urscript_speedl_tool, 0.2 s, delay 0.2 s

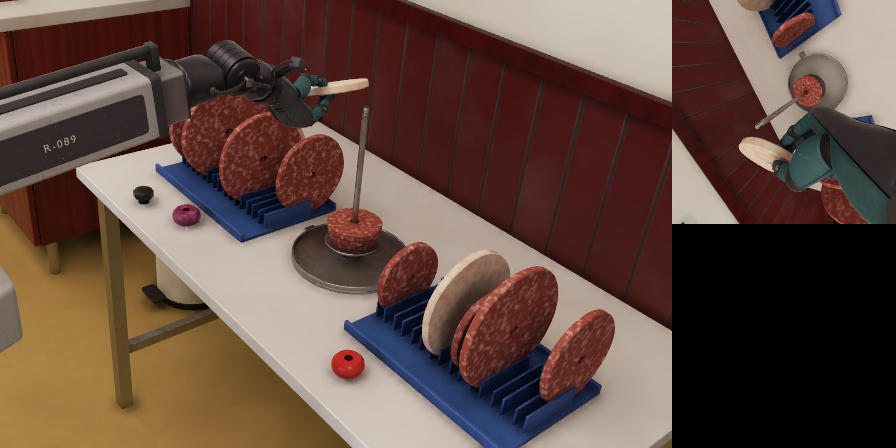R 17 526 1325, 52 -7 85, 27 96 -8, 9, tips 14 36 121, 24 60 122, 7 61 123, -8 28 64, -17 31 57. Base. Camera 886, 4 52 86, 100 -7 0

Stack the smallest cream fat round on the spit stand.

speedl(in_tool([0.077, 0.002, 0.020, 0.18, 0.16, 0.35]), a=5)
rq_move(255)
set_thumb([0.000, 0.000, 0.000])
set_index([0.000, 0.000, 0.000])
set_middle([0.000, 0.000, 0.000])
set_ring([0.000, 0.000, 0.000])
set_little([0.000, 0.000, 0.000])
set_base([0.000, 0.000, 0.00])
